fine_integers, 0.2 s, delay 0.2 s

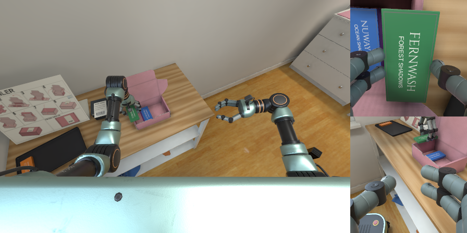R 450 -206 245, 0 96 -29, 100 0 0, 28, tips 0 -23 145, 12 22 146, -12 22 147. L 540 258 103, 0 1 -100, -43 90 1, 49, tips 0 33 145, 12 -34 147, -12 -34 147. Base. Head 0 60. Camera 121 -1 770, 50 0 -86, 0 -100 0
45019,-20641,24486,-14218,-14196,-10589,2783,0,-2310,14539,1151,2183,14641,-1151,2182,14686,53989,25845,10298,6900,-30621,-101,4950,0,3280,14549,1151,-3387,14661,-1151,-3374,14666,0,0,0,7,10416

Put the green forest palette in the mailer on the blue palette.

45014,-20701,24480,-14222,-14204,-10586,2786,0,-2280,14520,1151,2193,14635,-1151,2113,14694,56988,19365,5959,6921,-30672,-80,3478,0,2406,14393,1151,-2626,14558,-1152,-2612,14564,-11,-5,0,15,10417
